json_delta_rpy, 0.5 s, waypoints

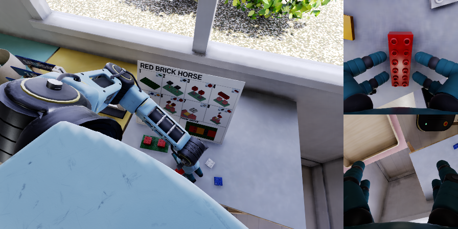R 260 -441 449, 0 0 -100, 0 100 0, 112, tips 19 -66 131, 19 66 131, -19 66 131, -19 -66 131. L 261 96 10, 0 0 -100, -26 -97 0, 38, tips 19 27 111, 19 -27 111, -19 -26 111, -19 27 111. Base. Head 40 60. Camera 103 41 727, 38 32 -87, 64 -77 0

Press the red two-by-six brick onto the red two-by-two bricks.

{"right": {"position": {"x": 0.1, "y": -0.1, "z": -0.1}, "thumb": {"thumb_x": 0.0, "thumb_y": 0.1, "thumb_z": 0.0}, "index": {"index_x": 0.0, "index_y": -0.2, "index_z": 0.1}, "middle": {"middle_x": 0.0, "middle_y": -0.1, "middle_z": 0.1}, "ring": {"ring_x": 0.0, "ring_y": 0.1, "ring_z": 0.0}}, "left": {"position": {"x": 0.3, "y": -0.1, "z": 0.8}, "grip": 0.04, "thumb": {"thumb_x": 0.0, "thumb_y": -13.7, "thumb_z": -4.2}, "index": {"index_x": 0.0, "index_y": 16.0, "index_z": -5.7}, "middle": {"middle_x": 0.0, "middle_y": 15.1, "middle_z": -5.3}, "ring": {"ring_x": 0.0, "ring_y": -15.8, "ring_z": -5.8}}, "base": {"forward": -0.1, "left": 0.0, "turn_left": 0.0}}
